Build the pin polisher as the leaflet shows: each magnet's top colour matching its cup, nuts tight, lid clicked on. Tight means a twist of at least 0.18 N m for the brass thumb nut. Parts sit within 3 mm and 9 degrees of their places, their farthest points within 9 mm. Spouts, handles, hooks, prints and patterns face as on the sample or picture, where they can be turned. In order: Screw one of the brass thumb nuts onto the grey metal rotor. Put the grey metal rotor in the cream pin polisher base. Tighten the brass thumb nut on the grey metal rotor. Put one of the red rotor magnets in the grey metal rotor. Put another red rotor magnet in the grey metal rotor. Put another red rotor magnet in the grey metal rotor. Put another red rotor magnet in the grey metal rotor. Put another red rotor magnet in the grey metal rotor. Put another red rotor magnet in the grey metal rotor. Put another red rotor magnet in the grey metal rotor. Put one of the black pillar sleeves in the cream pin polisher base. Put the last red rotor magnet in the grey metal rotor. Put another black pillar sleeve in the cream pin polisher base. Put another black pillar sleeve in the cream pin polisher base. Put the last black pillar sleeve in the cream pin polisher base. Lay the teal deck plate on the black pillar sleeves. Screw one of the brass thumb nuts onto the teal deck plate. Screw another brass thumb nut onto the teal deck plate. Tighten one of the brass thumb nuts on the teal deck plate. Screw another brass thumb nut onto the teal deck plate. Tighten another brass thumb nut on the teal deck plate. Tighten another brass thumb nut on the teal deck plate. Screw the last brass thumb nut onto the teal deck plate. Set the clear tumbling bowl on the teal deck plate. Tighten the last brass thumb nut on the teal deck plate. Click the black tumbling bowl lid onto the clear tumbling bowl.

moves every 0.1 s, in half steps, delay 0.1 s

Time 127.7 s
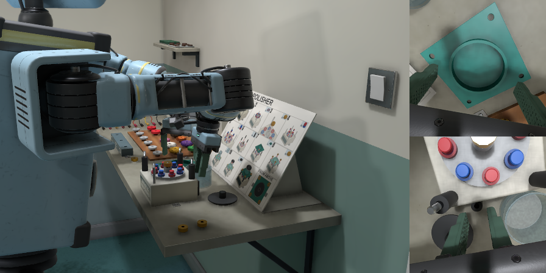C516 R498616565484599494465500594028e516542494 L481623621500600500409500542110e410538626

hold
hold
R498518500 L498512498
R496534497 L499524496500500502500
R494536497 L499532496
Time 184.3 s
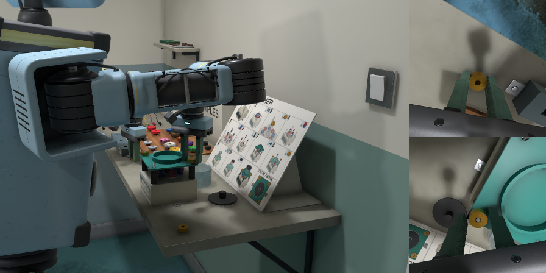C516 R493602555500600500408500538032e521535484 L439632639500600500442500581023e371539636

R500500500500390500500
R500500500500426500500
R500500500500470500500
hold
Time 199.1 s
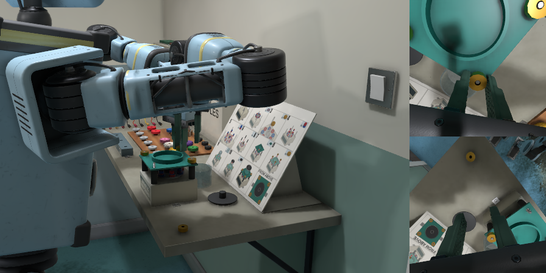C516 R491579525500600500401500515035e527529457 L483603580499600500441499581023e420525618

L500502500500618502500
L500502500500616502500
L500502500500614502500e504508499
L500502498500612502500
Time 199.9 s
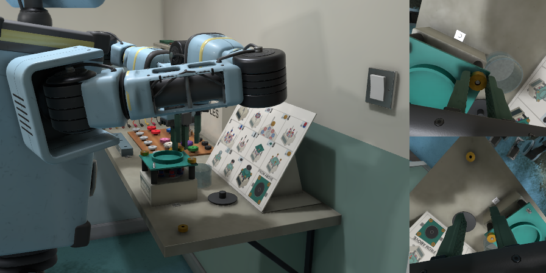C516 R491579525500600500401500515035e527529457 L483603580499600500589501545023e419529619

L500504498500612502500e504506499
L500504498500614502500
L500504498500614502500
L500504498500614502500e502506498
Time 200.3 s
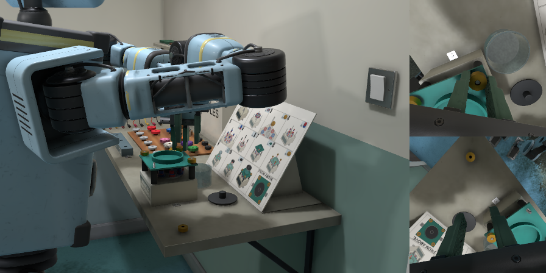C516 R491580525500600500401500515035e527529457 L483604580499600500593501462023e419531619

L500504498500614502500
L500504498500614502500
L500504500500612502500e502504500
L500504500500612502500
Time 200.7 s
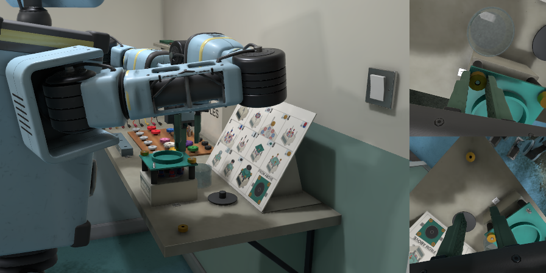C516 R491579525500600500401500515035e527529457 L483604580499600500532500405023e419533620

L500504500500600502500
L500504500500558500500
hold
hold
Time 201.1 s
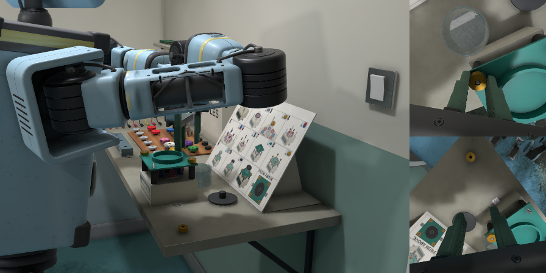C516 R491579525500600500401500515035e527529457 L483604580499600500467500406023e419534620

L500500500500500500500
hold
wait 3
L500502500500452500510
L500502500502404500509
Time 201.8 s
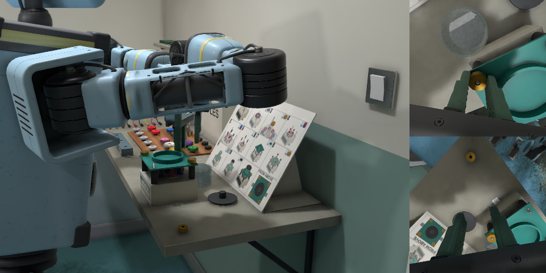C516 R491579525500600500401500515035e527529457 L483604580499600500465500406023e419534620

L500504500502388500500e502494498
L500502500500388500500
L500500500500388500500
L500498500500386500500e500492498
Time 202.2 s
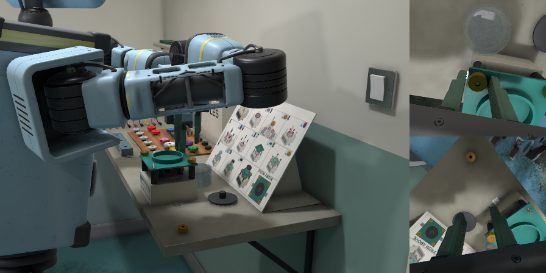C516 R491579525500600500401500515035e527529457 L483604580498600500541501409032e420533620

L500500500502386498500
L500500500502388498500
L500502500500388500500e502494498
L500500500500388500500
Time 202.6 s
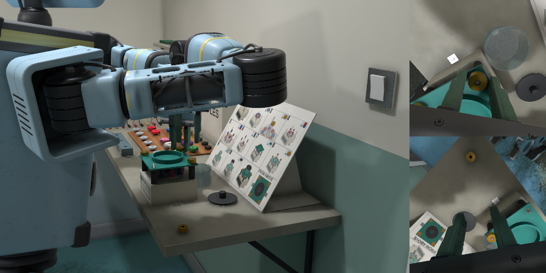C516 R491579525500600500401500515035e527529457 L483604580499600500596501470032e419532620

L500500500500388500500
L500500500500386500500e502492498
L500500500502386500500
L500500500502384500500
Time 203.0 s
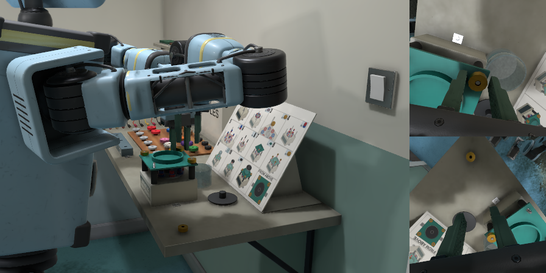C516 R491579525500600500401500515035e527529457 L483604580499600500585501552032e420531619

L500500500500382500500e500492498
L500500500500382498500
L500500500502382498500
L500502500500382500500e503492496
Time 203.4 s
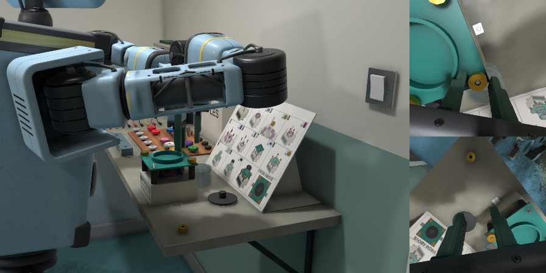C516 R491579525500600500401500515035e527529457 L483604580499600500514500599032e420529619

L500500500500382500500
L500498500500380500500
L500500500500380500500e503488496
L500500500502382498500
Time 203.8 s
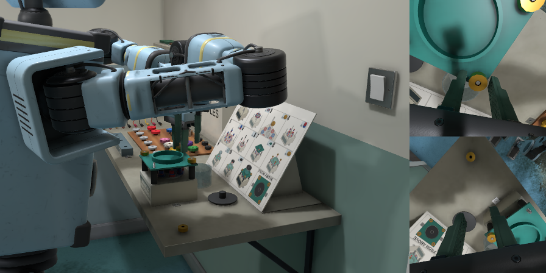C516 R491579525500600500401500515035e527529457 L483604580498600500431499573032e420528618

L500500500502382498500
L500500500500382500500e501490496
L500500500500382500500
L500500500500380498500e503484494
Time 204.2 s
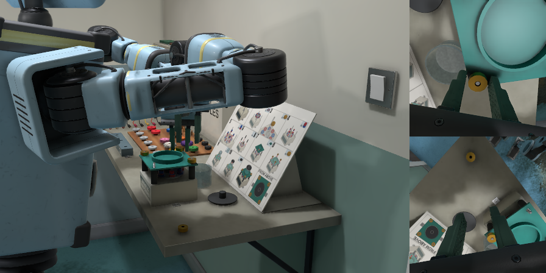C516 R491579525500600500401500515035e527529457 L483604580498600500400498493032e421525617

L500502500500404500500
L500498500500452500500
L500498500500486500500
hold
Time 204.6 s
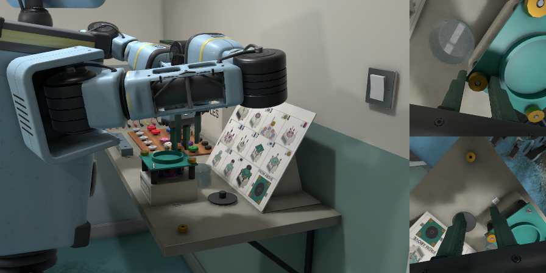C516 R491579525500600500401500515035e527529457 L483604580498600500426499433032e421523617

hold
L500500500500550500486
L500500500500600500500
L500502500500618500500e499510504
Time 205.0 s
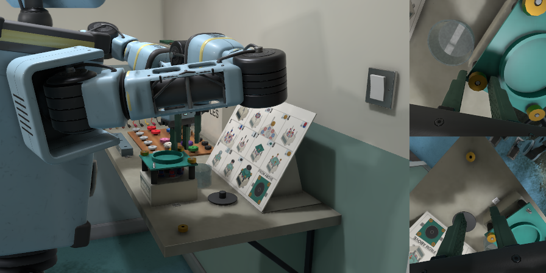C516 R491579525500600500401500515035e527529457 L483604580498600500417498444025e421524617

L500502500498620500500
L500502500498620502500
L500502500500618502500e500508502
L500502500498616500500
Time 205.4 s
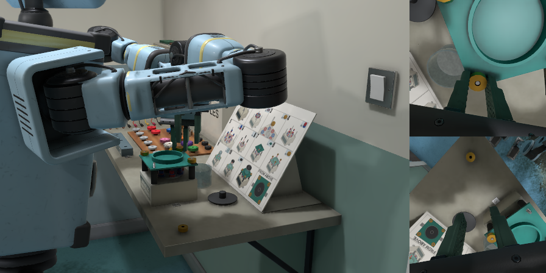C516 R491579525500600500401500515035e527529457 L483604580498600500404498529023e421527618

L500502500500614502500
L500502500500614502500e500508500
L502502500498614502500
L502502500498614502500e500506500
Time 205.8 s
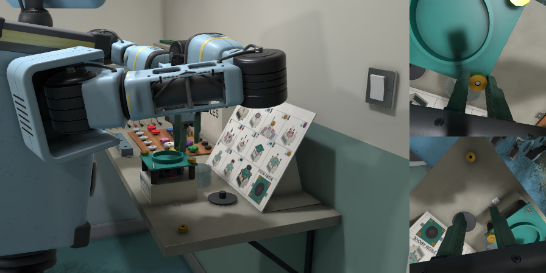C516 R491579525500600500401500515035e527529457 L483604580499600501460499592023e420528619

L502502500498614502500
L502502500498614502500
L500502498498614502500e500508502
L500502498498612502500
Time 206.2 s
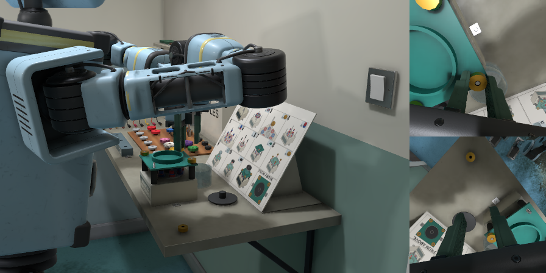C516 R491579525500600500401500515035e527529457 L483604580499600501543500590023e420530619

L500502498498612502500
L500502498497614504500e502506498
L500502498499614504500
L500502498499614504500
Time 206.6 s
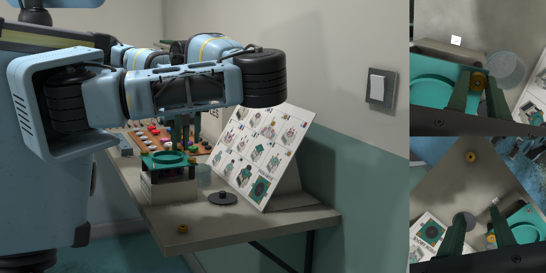C516 R491579525500600500401500515035e527529457 L483604580499600500596500527023e419531620

L500502498499614504500e502506498
L500502498500614502500
L500502498500612502500
L500502498499612504500e504504499
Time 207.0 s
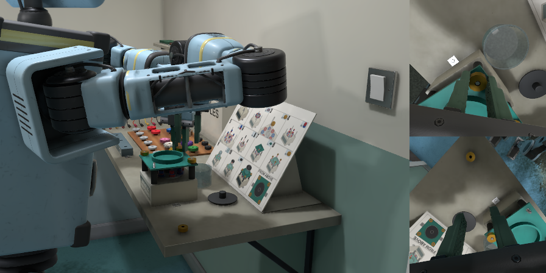C516 R491579525500600500401500515035e527529457 L483604580499600500583501445023e419533620

L500502498499614504500
L498502500500614502500
L498502500500614502500e500502500
L498502500500606502500
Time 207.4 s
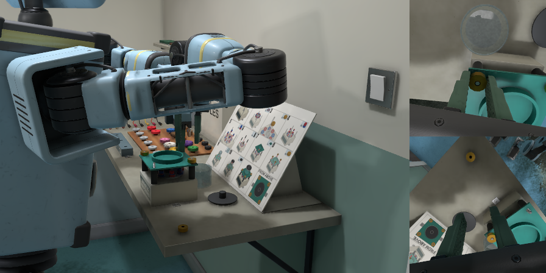C516 R491579525500600500401500515035e527529457 L483604580499600500513500401023e419534620

L500502500500566502500
L500502500500524502500
hold
hold
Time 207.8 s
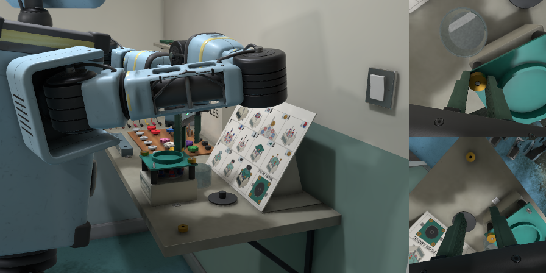C516 R491579525500600500401500515035e527529457 L483604580499600500463500407023e419534620

L498502500500452502510
L498502500500404502509e500494498
L500500500500386500500
L502498500502386498500
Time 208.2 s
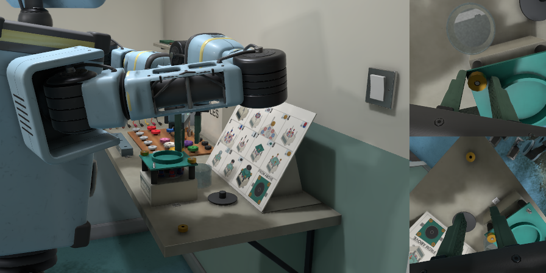C516 R491580525500600500401500515035e527529457 L483605580498600500497500400032e419534620

L500502500500386500500e502494498
L500500500500386500500
L500498500500386500500
L500500500500388500500e500494498
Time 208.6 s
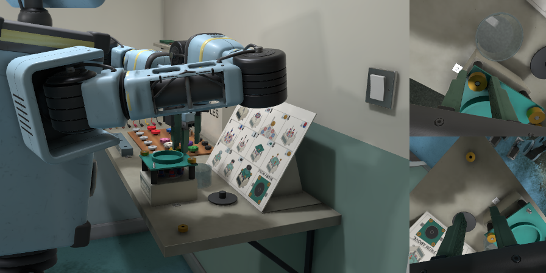C516 R491579525500600500401500515035e527529457 L483604580499600500574501432032e419533620

L500500500502388500500
L500498500502386500500
L500502500500386500500e502494500
L500500502500388498500
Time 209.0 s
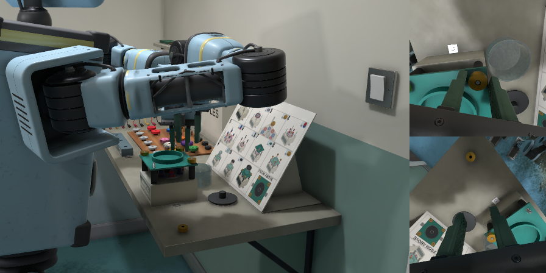C516 R491579525500600500401500515035e527529457 L483604580498600500599502511032e420532619

L500500500502388498500
L500498500502386500500e503492496
L500500500500386500500
L500500500500386500500e500490498
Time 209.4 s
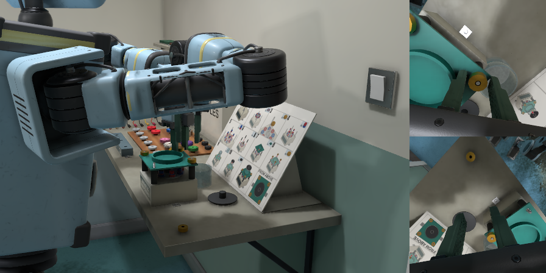C516 R491579525500600500401500515035e527529457 L483604580499600501557500582032e420530619

L500502500500388500500
L502500500500388498500
L500500500500386498500e501490496
L500500500500386500500
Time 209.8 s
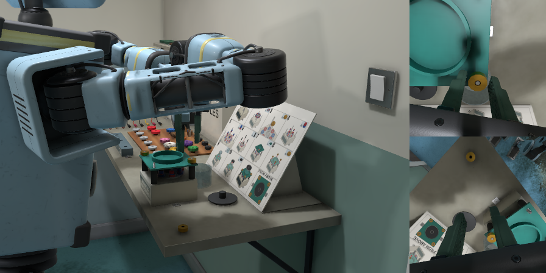C516 R491579525500600500401500515035e527529457 L483604580499600500476499597032e420529619

L500500500500386500500
L498502498500384500500e505492497
L500498500502382500500
L500498500502382500500e503486496
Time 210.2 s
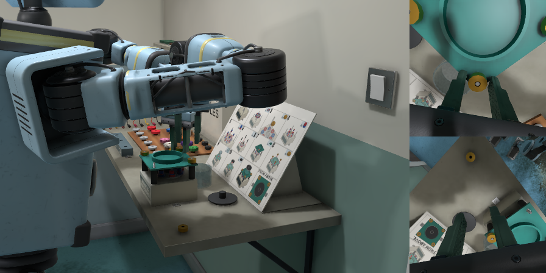C516 R491580525500600500401500515035e527529457 L483604580498600500411498545032e420527618

L500500500500382498500
L500500500500380498500e501488496
L500500500500388500500
L500500500500432500500
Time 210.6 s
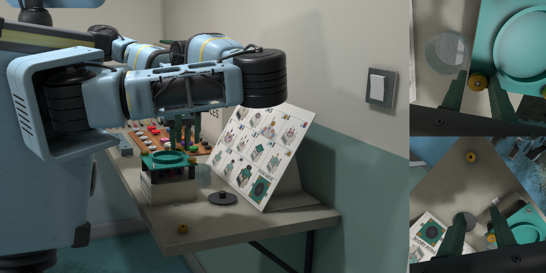C516 R491579525500600500401500515035e527529457 L483604580498600500409499458032e421525617

L500502500500476500500
hold
hold
L500500500500550500486
